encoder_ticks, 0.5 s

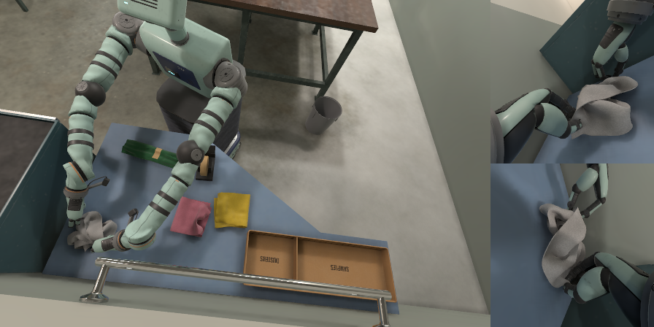R joints 97 13 -70 34 59 -52 29, 779 3 12, 31 -30 -90, 82 57 9, 0, tips 13 37 101, 17 50 104, 4 50 104. L joints 89 26 -27 13 113 -58 -40, 799 149 26, 15 -36 -92, -77 54 -34, 0, tips 13 -35 103, 17 -45 105, 4 -44 105. Torso joints 121. Base. Camera 674 526 875, -43 -13 -90, -49 86 11
3154,2197,1249,2438,2721,1455,2376,0,13,37,101,17,50,104,4,50,104,3062,2340,1740,2196,3337,1394,1589,0,13,-35,103,17,-45,105,4,-44,105,121,0,0,2048

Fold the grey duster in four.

3158,2204,1252,2454,2725,1439,2383,0,14,42,100,17,43,102,4,47,103,3050,2356,1725,2245,3329,1393,1631,0,14,-45,100,17,-37,102,4,-41,103,121,0,0,2048
